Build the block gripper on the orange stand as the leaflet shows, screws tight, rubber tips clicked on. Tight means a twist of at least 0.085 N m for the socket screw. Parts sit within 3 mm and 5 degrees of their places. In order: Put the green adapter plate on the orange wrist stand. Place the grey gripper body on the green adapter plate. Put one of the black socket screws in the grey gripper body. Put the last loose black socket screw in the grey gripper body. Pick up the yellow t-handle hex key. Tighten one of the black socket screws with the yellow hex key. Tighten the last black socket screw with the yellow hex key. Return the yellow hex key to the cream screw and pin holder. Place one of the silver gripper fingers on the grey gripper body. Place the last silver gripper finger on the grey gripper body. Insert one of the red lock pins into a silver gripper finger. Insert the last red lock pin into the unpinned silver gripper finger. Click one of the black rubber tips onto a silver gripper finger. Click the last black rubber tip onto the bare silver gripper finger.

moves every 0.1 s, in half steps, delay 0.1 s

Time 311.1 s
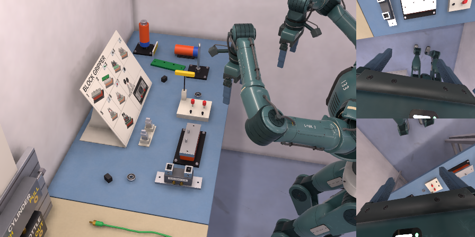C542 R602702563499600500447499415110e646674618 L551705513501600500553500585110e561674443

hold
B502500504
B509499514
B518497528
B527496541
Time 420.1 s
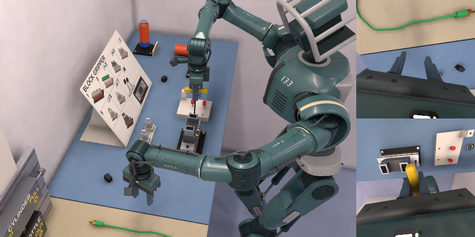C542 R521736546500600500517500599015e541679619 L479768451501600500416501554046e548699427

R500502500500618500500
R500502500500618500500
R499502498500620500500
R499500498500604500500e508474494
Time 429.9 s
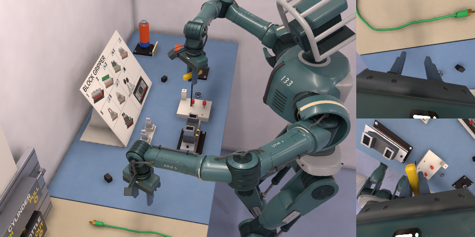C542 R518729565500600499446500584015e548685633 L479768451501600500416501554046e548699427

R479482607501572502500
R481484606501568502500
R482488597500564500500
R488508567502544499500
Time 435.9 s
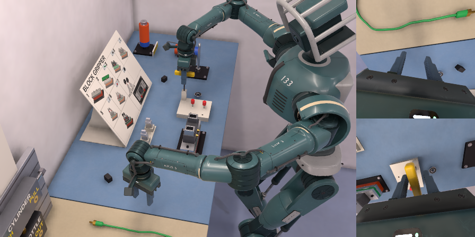C542 R512755598500600499519501598038e565698651 L479768451501600500416501554046e548699427

hold
hold
hold
R500478500
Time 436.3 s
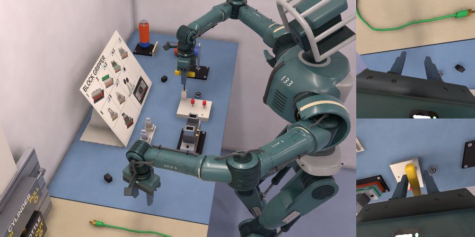C542 R512755598500600499519501598038e565698651 L479768451501600500416501554046e548699427

R500454500
R501432497e501472497
R496424488500504500500
R483448451500526500500
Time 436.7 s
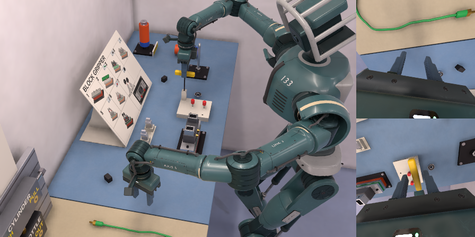C542 R512744597499600499520501598038e565695651 L479768451501600500416501554046e548699427

R471486416500552500504
R464516399500570500500
R460534396500580500500
R450542403500586500500e431498419
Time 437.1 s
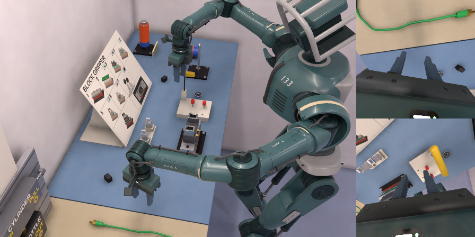C542 R505742579499600499557501582038e554690641 L479768451501600500416501554046e548699427

R439542411500588500500e438500414
R425542423500588500500
R416540434498586501500
R412542439498584501500
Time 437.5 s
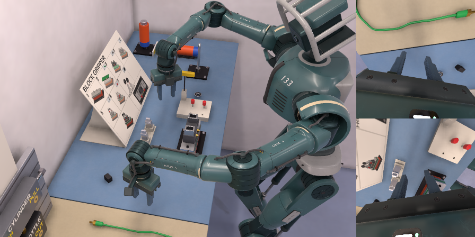C542 R491751561500600500595500530042e540691622 L479768451501600500416501554046e548699427

R419542447499576503500
R442546462499552503500
R470544482499526503500
R488530496501512502500
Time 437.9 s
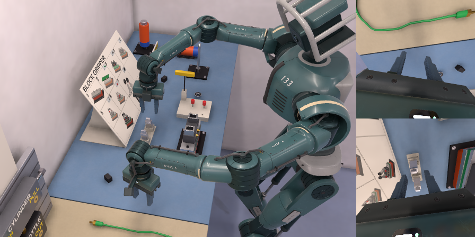C542 R477760550500600500599500484042e532697603 L479768451501600500416501554046e548699427

hold
hold
R501500502498498501500
hold
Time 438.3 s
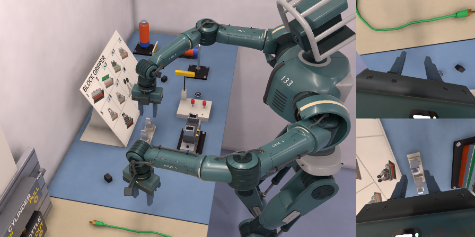C542 R476762550499600500598501481042e531699601 L479768451501600500416501554046e548699427

hold
R498526501
R498550501500502500489
R500558500
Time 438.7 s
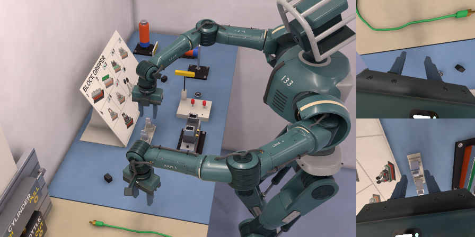C542 R476766551499600499598501481042e532700601 L479768451501600500416501554046e548699427

R500552500501500497500
R498530501
R500510500500500500500
hold
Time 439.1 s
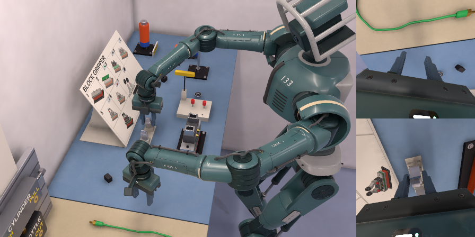C542 R476775551500600500598500481031e531705599 L479768451501600500416501554046e548699427

R500500500500500500469
hold
hold
hold
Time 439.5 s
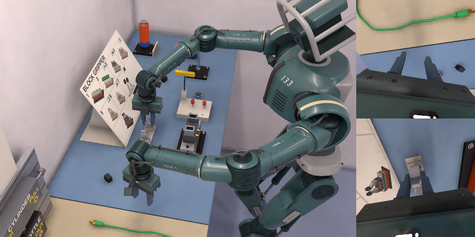C542 R476775551500600500598500481024e531705600 L479768451501600500416501554046e548699427

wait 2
R500486500
R500472500
R500464500500498500500
R505464497500492500500
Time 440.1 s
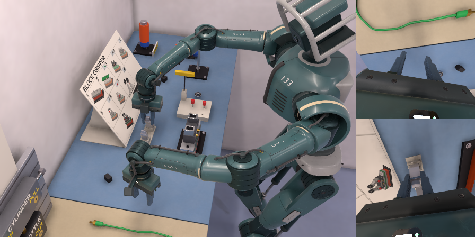C542 R476772551500600500598500481023e531704600 L479768451501600500416501554046e548699427

R516458489500466500500
R530452480500438500500
R539454475500420500500
R542458473500412500500
